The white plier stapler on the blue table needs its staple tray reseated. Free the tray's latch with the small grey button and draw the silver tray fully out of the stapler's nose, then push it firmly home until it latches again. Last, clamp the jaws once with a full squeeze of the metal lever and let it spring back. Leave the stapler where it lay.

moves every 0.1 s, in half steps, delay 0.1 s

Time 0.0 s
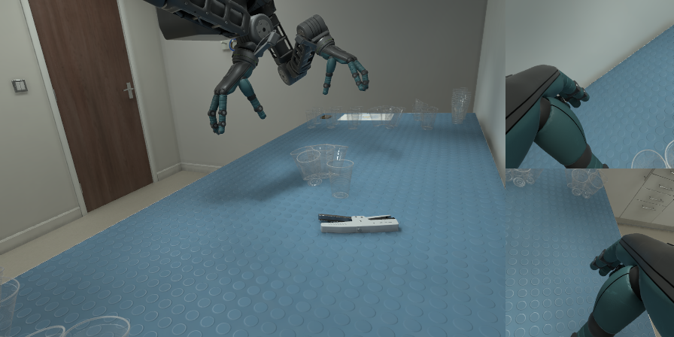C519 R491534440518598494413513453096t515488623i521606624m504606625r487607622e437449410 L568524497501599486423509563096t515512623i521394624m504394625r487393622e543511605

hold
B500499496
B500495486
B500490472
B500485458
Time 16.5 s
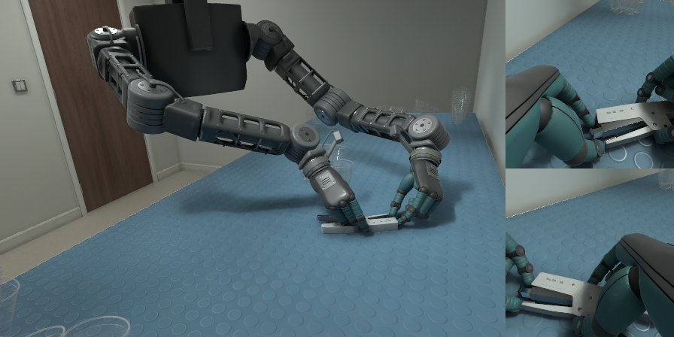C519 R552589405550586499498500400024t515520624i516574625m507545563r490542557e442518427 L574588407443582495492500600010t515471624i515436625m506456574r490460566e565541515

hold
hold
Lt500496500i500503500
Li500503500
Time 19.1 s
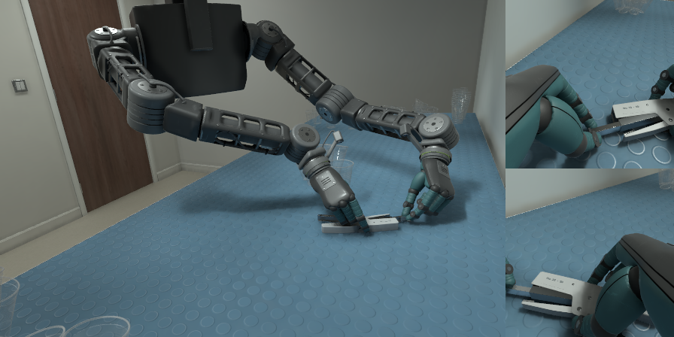C519 R552589405550586499498500400024t516520624i516574626m507545563r490543556e442518428 L581588408443582495492500600000t515461624i516443625m506456565r490458558e566538512

Lt501493498i501507497
Lt501491498i501509497m500500499r500500499
Lt501490497i501510497m500499498r500499498
Lt501488496i501511496
Lt501491497i501509497m500500499r500500499
L501500502500498500500t500497499i500503499m500501501r500501501
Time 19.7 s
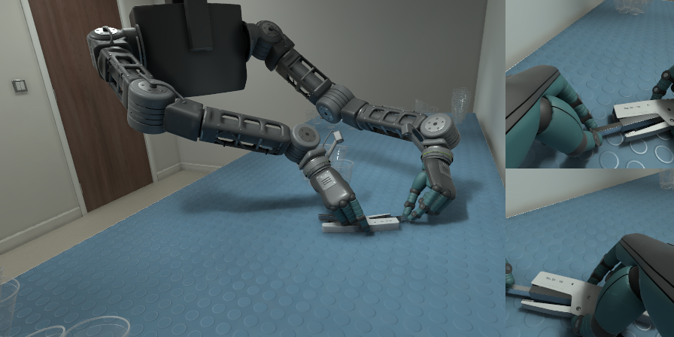C519 R552589405550586499498500400024t517520624i516574626m507545563r490543556e442518428 L581588408443582495492500600000t516461624i516443625m506455563r490457556e566538512

L499500502t500502500i500498500
L505500504t500504500i500496500
L513500504t500505500i500495500
L522500504t499508500i499493500m500501503r500501504
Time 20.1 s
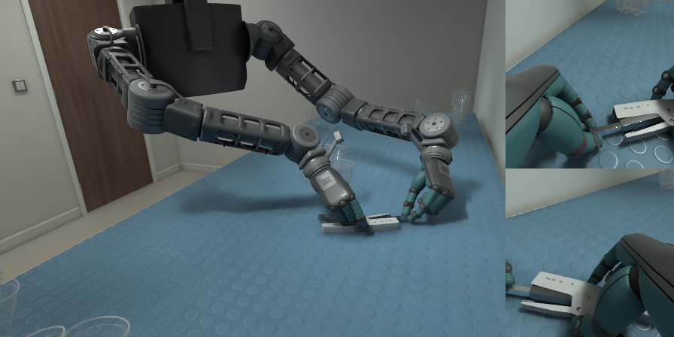C519 R552589405550586499498500400024t516520624i516574626m507545563r490543556e442518428 L581588408443582495491500600001t516464624i516440625m506456564r490458557e566538513

L526500505t499506500m500503504r500501505
L522498512i499498500m500500507r500502506
L516500519m500500505r500501505
L504502522
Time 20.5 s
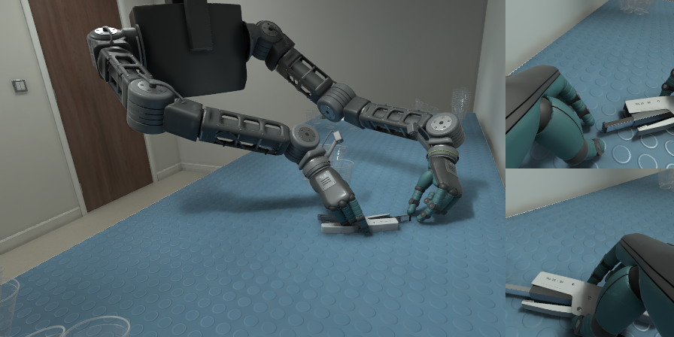C519 R552589405550587499498500400024t516520624i516574626m507545563r490543556e442518427 L586587410443582495491500600009t515470624i515435625m506457570r490460563e568537513

L493500519m500500502r500500502
L485500510m500500502
L481500503
L472500496m500499502
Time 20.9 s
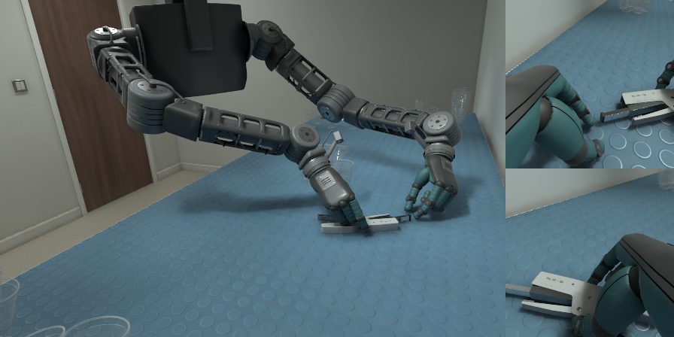C519 R552589405550587499498500400024t516520624i516574626m507545563r490543556e442518427 L585588413443582495491500600009t515471624i515435625m507457573r490460566e568539517

L466500495
L462500494
L464500494
L470500496
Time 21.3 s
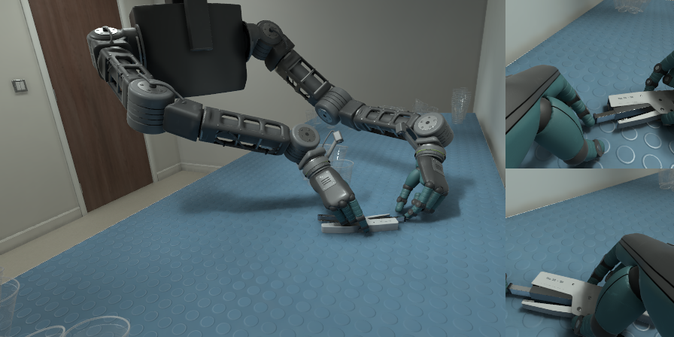C519 R552589405550587499498500400024t516520624i516574625m507545563r490543556e442518427 L578588413443582495491500600010t515471624i515435625m507456574r490460566e566542519

L474500497
L478500498i500501500
L482500497
L486500498
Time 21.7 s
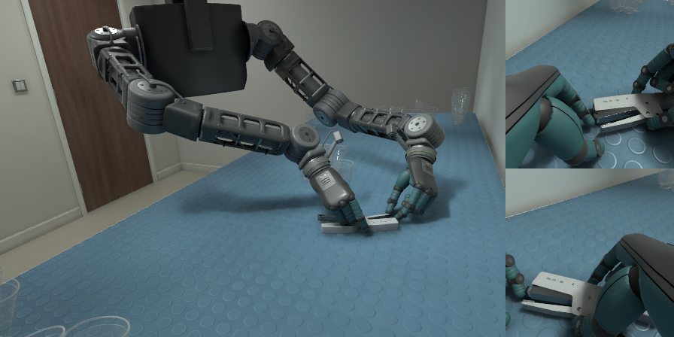C519 R552589405550587499498500400024t515520624i516574625m507545563r490543556e442518427 L573588412443582495491500600010t515471624i515435625m507456574r490460566e565543521

L488500499
hold
Rt506525494
L501500498
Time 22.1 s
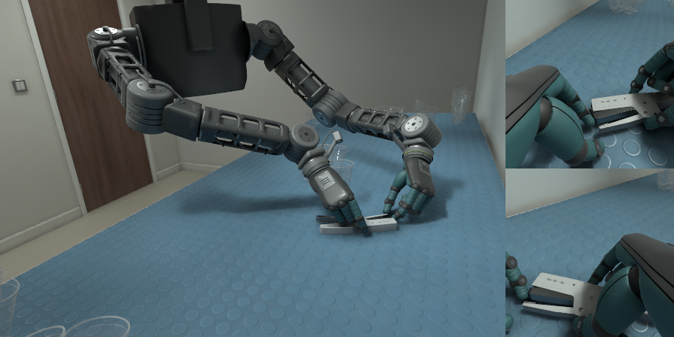C519 R552589405550587499498500400024t514521624i515574625m507545563r490543556e442518427 L572587412443582495491500600010t515471624i515435626m507456574r490460566e565543521

L510500501
L522496502
L530490504
L529480500
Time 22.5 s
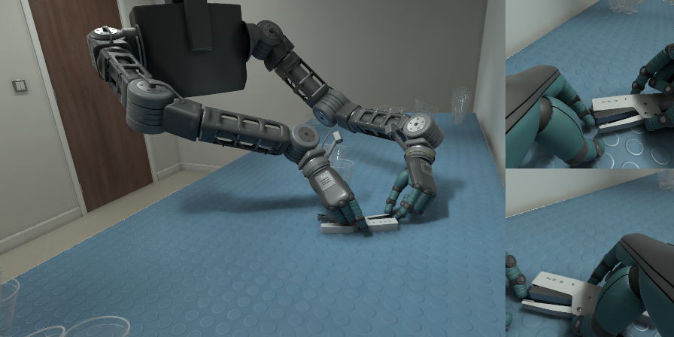C519 R552589405550587499498500400025t517520624i516574626m507545563r490543556e442518427 L575587412443582495491500600009t515471624i515436625m507456574r490460566e566542520

L521476498
L511482497
Rt501526493 L504492499
hold
